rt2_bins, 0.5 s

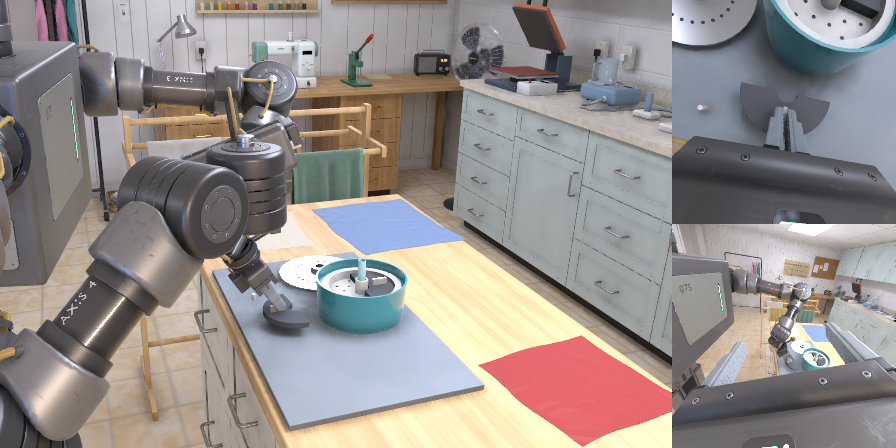R 379 -221 500, -4 100 -7, 93 6 36, 110. L 457 216 60, 50 16 -85, 31 -95 0, 5. Base. Camera 372 -1037 713, 15 92 -36, 99 -15 2

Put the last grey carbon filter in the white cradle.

0 128 128 128 128 128 128 0 163 132 194 128 128 121 255 128 128 128
